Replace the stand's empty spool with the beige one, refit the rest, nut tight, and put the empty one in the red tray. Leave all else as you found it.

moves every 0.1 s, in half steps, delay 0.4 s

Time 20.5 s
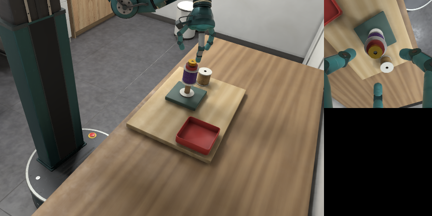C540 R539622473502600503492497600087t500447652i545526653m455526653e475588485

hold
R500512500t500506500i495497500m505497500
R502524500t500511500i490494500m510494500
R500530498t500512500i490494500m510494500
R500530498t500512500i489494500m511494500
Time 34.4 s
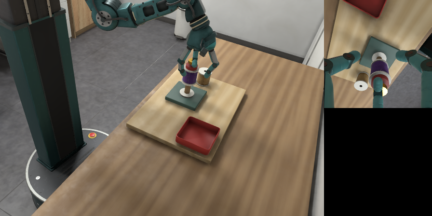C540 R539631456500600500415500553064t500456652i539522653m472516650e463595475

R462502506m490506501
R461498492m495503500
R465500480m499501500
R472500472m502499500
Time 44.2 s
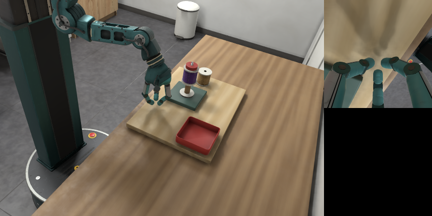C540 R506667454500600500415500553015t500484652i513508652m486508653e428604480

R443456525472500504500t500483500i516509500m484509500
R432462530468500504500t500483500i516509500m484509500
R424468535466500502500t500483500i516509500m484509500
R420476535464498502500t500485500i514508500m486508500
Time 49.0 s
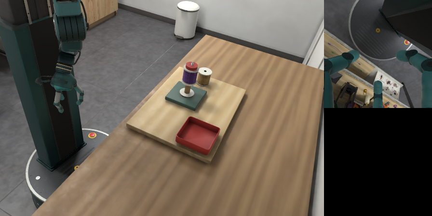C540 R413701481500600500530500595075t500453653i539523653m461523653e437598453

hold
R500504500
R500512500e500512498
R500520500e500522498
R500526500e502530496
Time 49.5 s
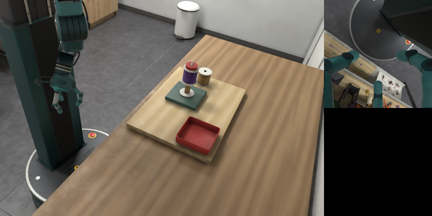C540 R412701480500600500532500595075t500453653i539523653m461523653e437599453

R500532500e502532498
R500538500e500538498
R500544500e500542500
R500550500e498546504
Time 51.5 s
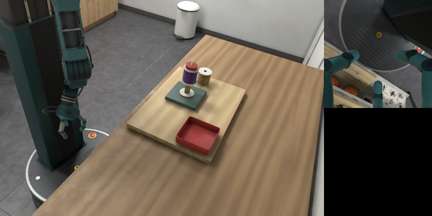C540 R412742480500600500532500595075t500453653i539523653m461523653e437636454

R500540500e502542498
R500544500e500544500
R500544500e500544500
R500546500e500544500
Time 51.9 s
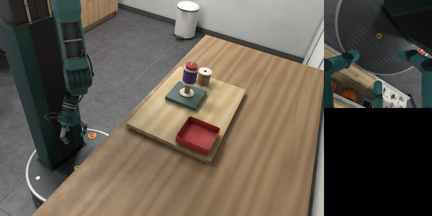C540 R412751481500600500532500595075t500453653i539523653m461523653e437645454

R500546500e500544500
R500544500e500544500
R500544500e500544500
R500544500e500544500
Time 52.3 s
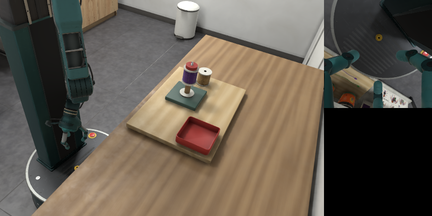C540 R412760480500600500532500595075t500453653i539523653m461523653e437655454

R500544500e500544500
R500544500e500542500
R500540500e502542498
R500542500e502542498
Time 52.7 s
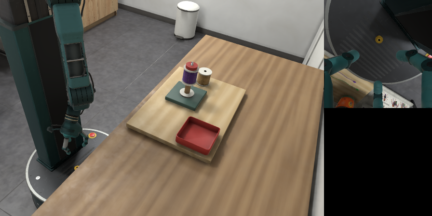C540 R412769480500600500532500595075t500453653i539523653m461523653e437664454

R500544500e500544500
R500544500e500544500
R500542500e500544498
R500544500e500544500
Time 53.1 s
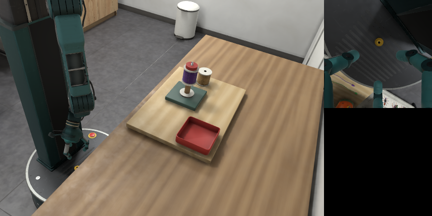C540 R412778480500600500532500595075t500453653i539523653m461523653e437673454

R500544500e500544500
R500544500e500544500
R500540500e502542498
R500536500e502540496
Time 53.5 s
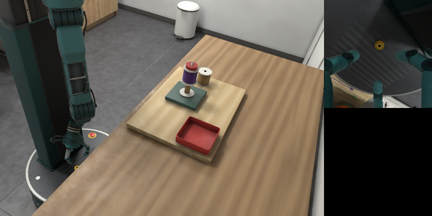C540 R412788480500600500532500595075t500453653i539523653m461523653e437682454

R500530500e504538492
R500524500e502530494
R500518500e502518498
R500510500e500508500
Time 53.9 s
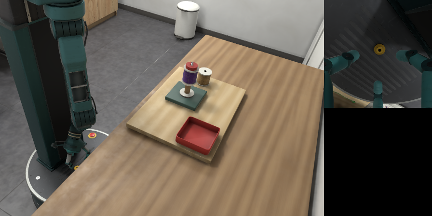C540 R412796480500600500532500595075t500453653i539523653m461523653e437692454

hold
hold
R496512502t500502500i498499500m502499500
R492526504t500507500i493496500m507496500
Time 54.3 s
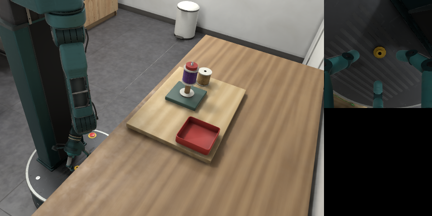C540 R412801480500600500532500595075t500453653i539523653m461523653e437698453

R492540504t500512500i489494500m511494500
R494550502t500512500i489494500m511494500
R496544502t500503499i496498499m504498499
R500530500t500508498i490494497m511494497
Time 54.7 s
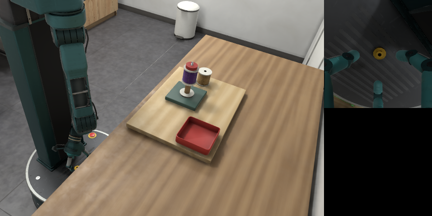C540 R412803481500600500532500595073t500455653i539522653m461522653e437699454

R500514500t500502499i498499499m502499499
R500504500t500507499i492495498m508495498
Rt500500501i502501501m498501501
Rt500502499i496498499m504498499
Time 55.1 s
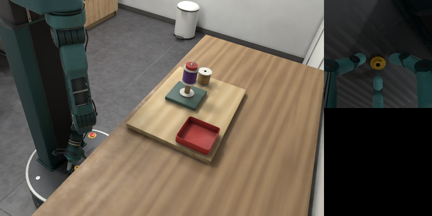C540 R411812481500600500532500595050t500465652i528516652m472516652e435701462

Rt500500501i501501502m499500502
R500504500t500506501i495497501m505497501
Rt500509501i492495501m508495501
R500504500t500511500m504498500
Rt500505500i499499500m500500499
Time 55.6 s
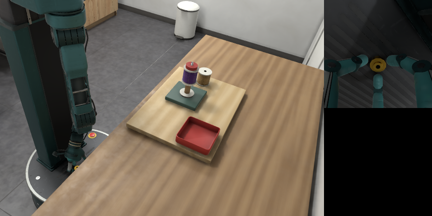C540 R411813481500600500532500595038t500471652i523513651m477513651e434702463

Rt500502499i496498498m505497498
Rt500506496i489494494m512493494
Rt500511494i483490491m518490491
Rt500509496i486492494m514492494
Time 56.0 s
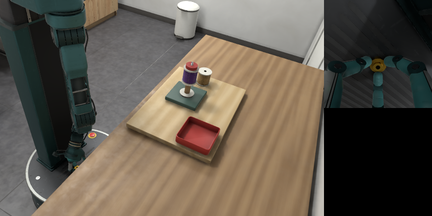C540 R411813481500600500532500595026t500479653i518511653m481511653e434702464

Rt500503499i493496498m507496498
Ri495497498m506497498
Rt500501500i494497497m507496497
Ri493496496m508495496
Rt500502499i492495496m509495496
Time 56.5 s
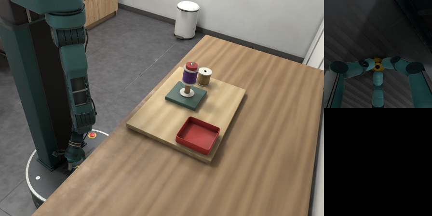C540 R411813481500600500532500595016t500484650i514508651m485509651e434702463

R500502498t500503498i491495495m510494495
R500500498t500504498i490494494m511493494
R502496498t500505498i489493494m512493494
R502494498t500506497i488493493m513492493
R500490500t500507497i487492493m514492492
R500488500
R500486500
R500488500
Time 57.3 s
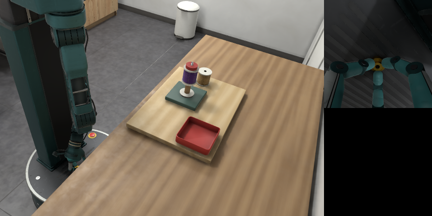C540 R411813481500600500532500595016t500484650i514508651m485509651e434702463

R500492500
hold
hold
hold
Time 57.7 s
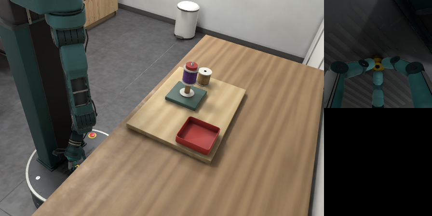C540 R411810481500600500532500595016t500484650i514508651m485509651e435701461

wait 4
R504496500
R508492498
R514484495
R520478497
R522474495
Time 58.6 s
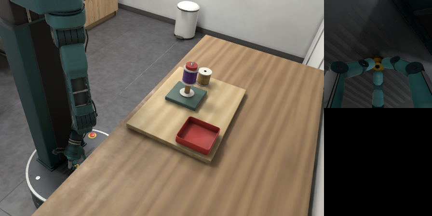C540 R411809481500600500532500595016t500484650i514508651m485509651e435701460

R522476495
R518482495
R512488497
hold
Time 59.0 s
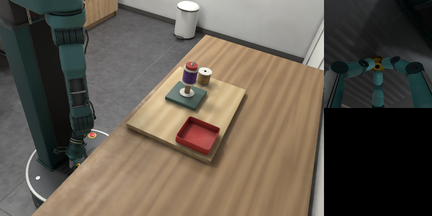C540 R414806481500600500532500595016t500484650i514508651m485509651e434700455

R502498500
hold
hold
hold
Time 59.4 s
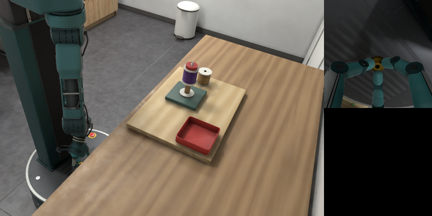C540 R417802480500600500532500595016t500484650i514508651m485509651e429698450

R500496500
R500490500e498490500
R500484500e498482500
R500478500e498476502
R500470500e500470500
R500464500e500462500
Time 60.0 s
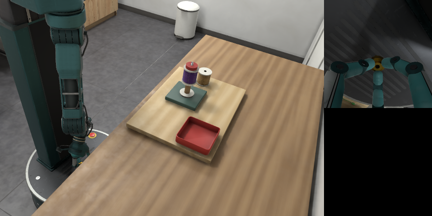C540 R418802480500600500532500595016t500484650i514508651m485509651e428698449

R500458500e500458500
R500452500e500456498
R500446500e500454494
R500448500e500454494
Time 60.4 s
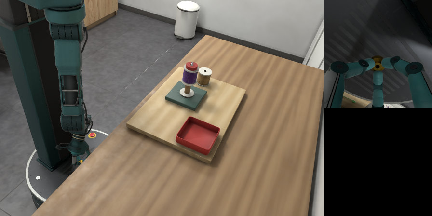C540 R418797480500600500532500595016t500484650i514508651m485509651e428693449

R500452500e500456496
R500458500e500458498
R500458500e500458500
R500458500e500458500
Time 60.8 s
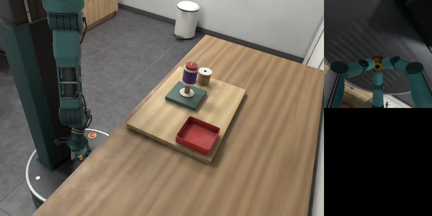C540 R418787480500600500532500595016t500484650i514508651m485509651e428684449

R500460500e500458500
R500460500e500458500
R500460500e500458500
R500460500e500458500
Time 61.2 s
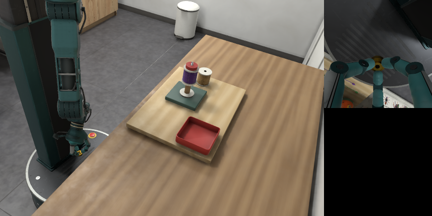C540 R418777480500600500532500595016t500484650i514508651m485509651e428675448

R500458500e500458500
R500456500e500458500
R500458500e500458500
R500460500e500458500
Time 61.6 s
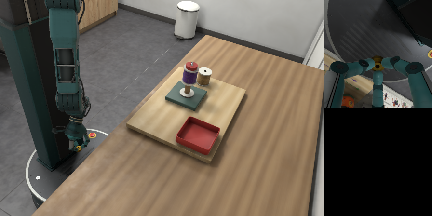C540 R418769480500600500532500595016t500484650i514508651m485509651e429666448

R500456500e500458498
R500456500e500458498
R500458500e500458500
R500460500e500458502
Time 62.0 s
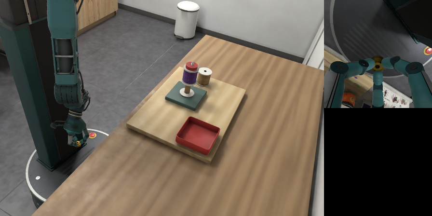C540 R418760480500600500532500595016t500484650i514508651m485509651e429657448

R500460500e500458502
R500460500e500458500
R500460500e500458500
R500456500e500458498
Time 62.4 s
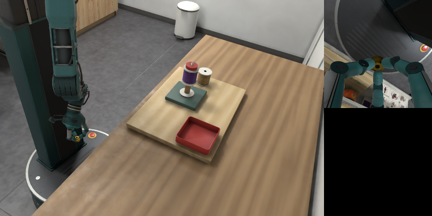C540 R418751480500600500532500595016t500484650i514508651m485509651e429648448

R500456500e500458498
R500458500e500458500
R500458500e500458500
R500460500e500458500
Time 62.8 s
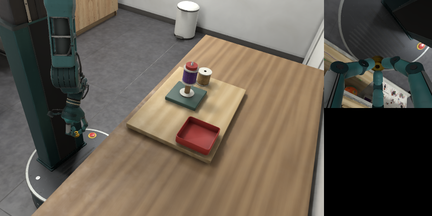C540 R418742480500600500532500595016t500484650i514508651m485509651e429639448

R500458500e500458500
R500458500e500458500
R500458500e500458500
R500460500e500458500
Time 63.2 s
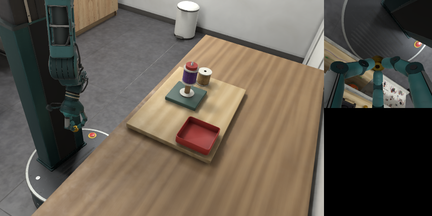C540 R418733480500600500532500595016t500484650i514508651m485509651e429631448

R500458500e500458500
R500456500e500458500
R500456500e500456498
R500456500e500458500
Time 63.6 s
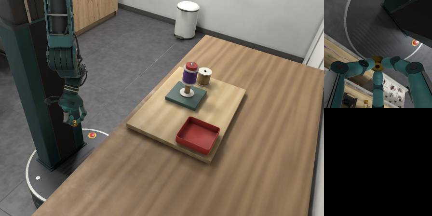C540 R418724480500600500532500595016t500484650i514508651m485509651e429622448

R500460500e500458500
R500460500e500458500
R500460500e498458502
R500464500e498458506
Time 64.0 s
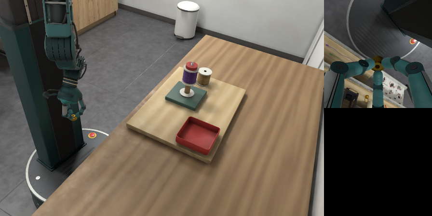C540 R418715480500600500532500595016t500484650i514508651m485509651e429613448

R500472500e498464508
R500480500e500476504
R500486502e500486500
hold
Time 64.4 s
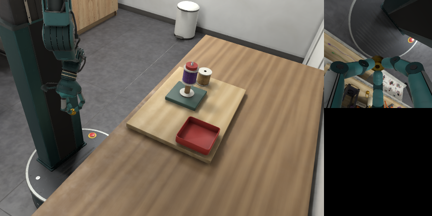C540 R418707480500600500532500595016t500484650i514508651m485509651e428604448

R500496500
hold
hold
hold
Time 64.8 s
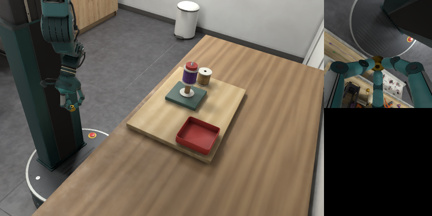C540 R418702480500600500532500595016t500484650i514508651m485509651e428598450

R506494504502500500500
R512488505504498500500
R520480507504496500500
R528474504504494498500
R538464500502494498500
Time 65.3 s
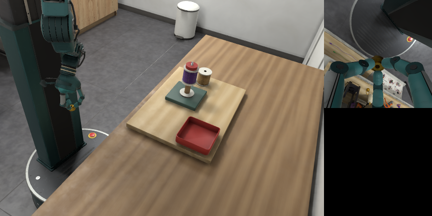C540 R418702480500600500532500595016t500484650i514508651m485509651e428598449

R548454495500494496500
R557446489498494496500
R561442484496492496500
R567440482494492496500
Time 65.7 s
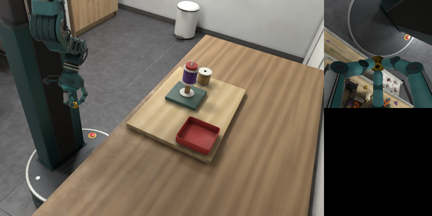C540 R422698481500600503529497596016t500484650i514508651m485509651e421597447

R571440480494490496500
R575442476494490498500
R577444473494488500500
R576444471494488500500
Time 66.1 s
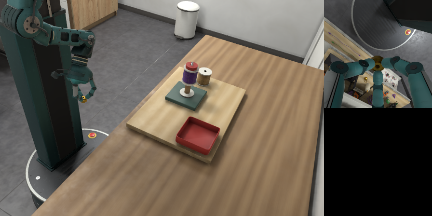C540 R433688479501600502525498597016t500484650i514508651m485509651e400595452

R574444468496488502500
R574446466498488502500
R574448462498488504500
R574452460500486504500
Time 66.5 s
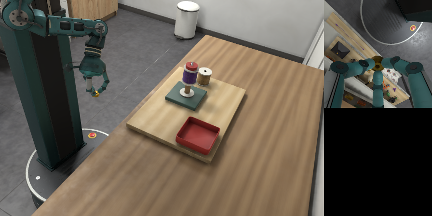C540 R448675474501600499518501598016t500484650i514508651m485509651e393597467

R576456457502484504500
R578462455502482502500
R577470453504480500500
R580482455504478500500
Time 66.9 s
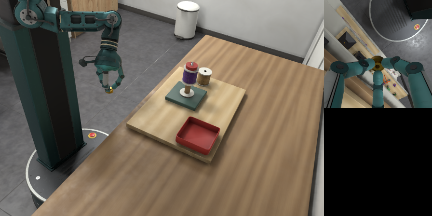C540 R463664467499600498509503600016t500484650i514508651m485509651e400601478

R582494455502476498500
R582512461500476498500
R580526467500476496500
R571534476498476496500
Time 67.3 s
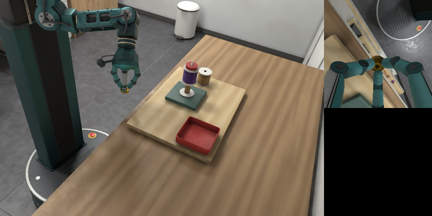C540 R479656458497600500496500600016t500484650i514508651m485509651e415604482

R559538485498478494500
R544538491500484496500
R528534496500490496500
R516526501
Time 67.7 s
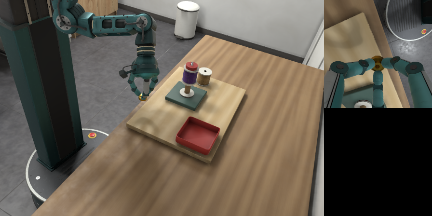C540 R496658449497600501479498598016t500484650i514508651m485509651e430604480

R504520502500498498500
R500514500
R498510500
hold
